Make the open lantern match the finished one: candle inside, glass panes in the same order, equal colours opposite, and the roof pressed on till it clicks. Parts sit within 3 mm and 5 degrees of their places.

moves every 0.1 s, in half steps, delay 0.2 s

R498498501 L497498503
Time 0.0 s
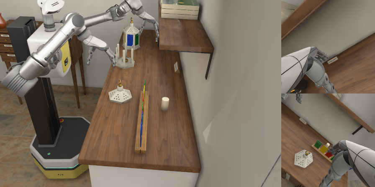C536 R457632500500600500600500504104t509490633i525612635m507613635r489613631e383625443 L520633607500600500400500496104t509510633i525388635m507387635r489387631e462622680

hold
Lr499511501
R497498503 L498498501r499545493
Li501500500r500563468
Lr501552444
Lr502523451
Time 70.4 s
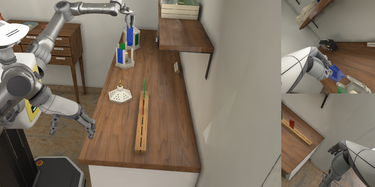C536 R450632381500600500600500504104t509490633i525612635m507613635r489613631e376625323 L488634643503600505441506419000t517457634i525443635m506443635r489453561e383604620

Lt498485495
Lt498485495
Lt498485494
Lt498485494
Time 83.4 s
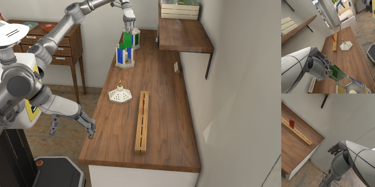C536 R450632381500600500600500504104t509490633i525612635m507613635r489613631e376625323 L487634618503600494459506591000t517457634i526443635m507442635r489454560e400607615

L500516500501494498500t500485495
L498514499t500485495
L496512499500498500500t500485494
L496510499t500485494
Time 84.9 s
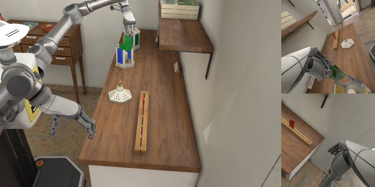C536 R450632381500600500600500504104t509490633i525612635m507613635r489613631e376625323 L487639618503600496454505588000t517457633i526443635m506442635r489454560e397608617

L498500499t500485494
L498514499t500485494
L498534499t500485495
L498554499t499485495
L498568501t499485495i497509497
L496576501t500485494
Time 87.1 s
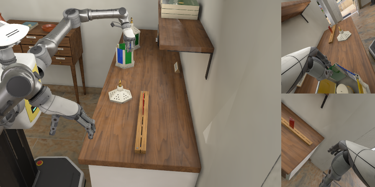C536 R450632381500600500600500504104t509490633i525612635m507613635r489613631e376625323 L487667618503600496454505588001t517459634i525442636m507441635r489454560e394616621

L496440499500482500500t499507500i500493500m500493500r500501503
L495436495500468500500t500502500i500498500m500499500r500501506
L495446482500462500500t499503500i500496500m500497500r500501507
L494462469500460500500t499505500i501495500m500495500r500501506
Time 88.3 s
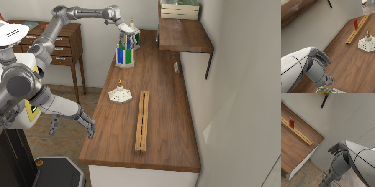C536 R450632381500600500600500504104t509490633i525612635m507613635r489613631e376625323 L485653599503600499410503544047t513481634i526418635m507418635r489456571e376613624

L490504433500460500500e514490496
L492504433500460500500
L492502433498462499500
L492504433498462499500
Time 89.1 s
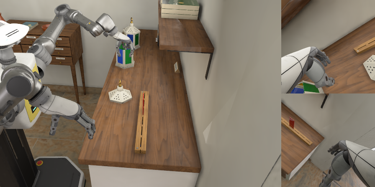C536 R450632381500600500600500504104t509490633i525612635m507613635r489613631e376625323 L483655571503600501401503488050t513482634i525416635m507417636r489456571e384610622

L492504433499460502500e576468459
L492504433499462502500e578468453
L491504435499462502500e580470446
L491504435500460500500e578468439
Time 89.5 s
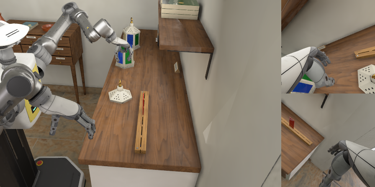C536 R450632381500600500600500504104t509490633i525612635m507613635r489613631e376625323 L481656557502600501409502459050t513482634i525416635m507416636r489456571e398604615

L489504435500460500500
L490504433499460502500
L491504435499462502500
L491506435499462502500
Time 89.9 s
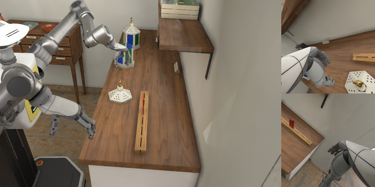C536 R450632381500600500600500504104t509490633i525612635m507613635r489613631e376625323 L480657543502600501424502435050t513482634i525416635m507416636r489456571e414598603

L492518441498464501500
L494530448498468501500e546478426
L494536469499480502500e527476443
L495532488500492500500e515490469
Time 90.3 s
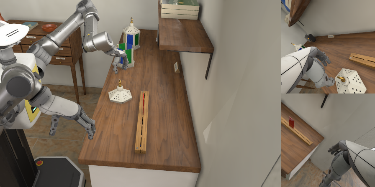C536 R450632381500600500600500504104t509490633i525612635m507613635r489613631e376625323 L479659529501600500445500417050t513482634i525416635m507416636r489456571e427593588

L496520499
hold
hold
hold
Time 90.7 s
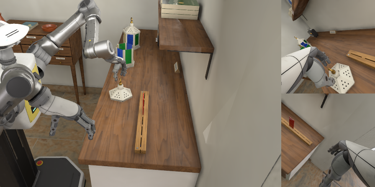C536 R450632381500600500600500504104t509490633i525612635m507613635r489613631e376625323 L478666524500600500453500412050t513482634i525416635m507416636r489456571e431590580

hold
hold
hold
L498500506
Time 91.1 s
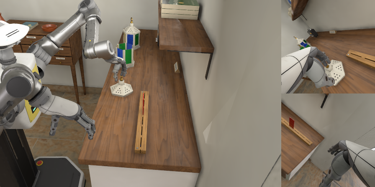C536 R450632381500600500600500504104t509490633i525612635m507613635r489613631e376625323 L478666524500600500452500412050t513482634i525416635m507416636r489456571e432591580

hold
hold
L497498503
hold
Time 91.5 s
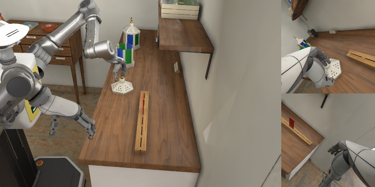C536 R450632381500600500600500504104t509490633i525612635m507613635r489613631e376625323 L478666525500600500452500412050t513482634i525416635m507416636r489456571e431591581

L498498506500498500500
L499496518500492500500
L502496538500482500500
L503494561500474500500
L503492578500466500500e474492524
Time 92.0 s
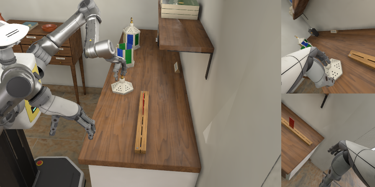C536 R450632381500600501600500504104t509490633i525612635m507613635r489613631e376625323 L478666527500600500456500410050t513482634i525416635m507416636r489456571e431591581

L504492580500464500500e468480518
L503494571500468500500e477488514
L502508551502478501500
L500526529502488501500
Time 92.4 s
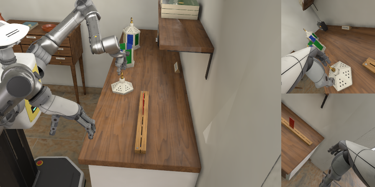C536 R450632381500600500600500504104t509490633i525612635m507613635r489613631e376625323 L480665542500600499478499402050t513482634i525416635m507416636r489456571e425589587

L501550513
L498566506t501496500i500502500m500502500
L498570501t501493500i500505500m500505500
L498564501i500505500m500506500
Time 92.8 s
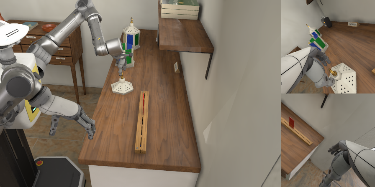C536 R450632381500600500600500504104t509490633i525612635m507613635r489613631e376625323 L480672547500600500486500401049t513482634i525416635m507417636r489456571e425592589

L498548501t501495500i500505500m500506500
L498532501t501496500i500505500m500506500
L498516501t501496500i500505500m500506500
Lt500499500i500505500m500506500
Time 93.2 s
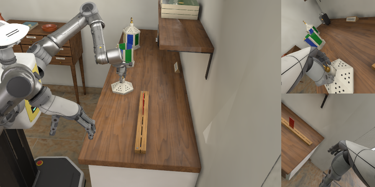C536 R450632381500600500600500504104t509490633i525612635m507613635r489613631e376625323 L480684547500600500486500401036t514475634i525423635m507424636r489456571e430598589

Lt500501500i500505500m500506500
Li500505500m500501500
Li500506500m500500499
Lt501490498i499504499m500506498r500500499
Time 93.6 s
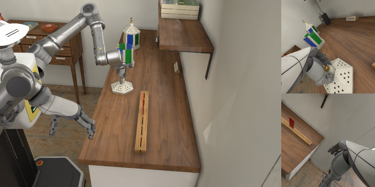C536 R450632381500600500600500504104t509490633i525612635m507613635r489613631e376625323 L480685548500600500486500401030t514475635i526429636m507428636r489456571e431599589

Lt501489498m500506498r500500498
Lt501489498i499504498m500507498r500500497
Lt501488498i499505498m500508498r500500497
Lt501488497i499506498r500500497
Lt501486497m499509497r500500497
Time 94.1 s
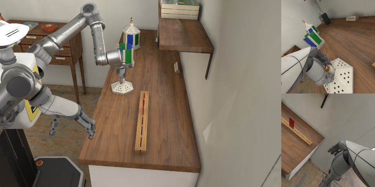C536 R450632381500600500600500504104t509490633i525612635m507613635r489613631e376625323 L480685548500600500486500401028t515473634i525430636m507428636r489456569e431599589

Lt501485496i499507498r500499497
L498496501t501484496m499510496
L498480501t501483496i499508498m500511496r500499498
L498456501t501482495e484476499
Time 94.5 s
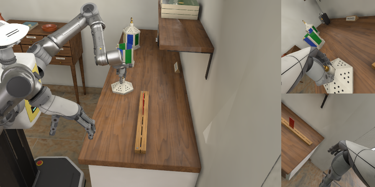C536 R450632381500600500600500504104t509490633i525612635m507613635r489613631e376625323 L480685548500600500486500401028t515473634i525430635m507428636r489456565e431599589

L497426503498502499500t501481495i499509497r500499498e473466501
L497402503500504500500t501480494i499510497m500510496e466460503
L497390503500506500500t501479494m499511496e464460502
L496390505500506500500t501478494i498511497r500500499e458448494
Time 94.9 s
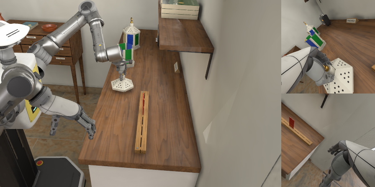C536 R450632381500600500600500504104t509490633i525612635m507613635r489613631e376625323 L480678548500600500485500401026t515472634i526430635m507430635r489455563e428595589

L498394516500506500500t501477494m499512496e451448497
L499400533500508500500t501477493r500499498e449464511
L500420560500508500500t501477493e449490533
L499442585500508500500t501477493e448510550
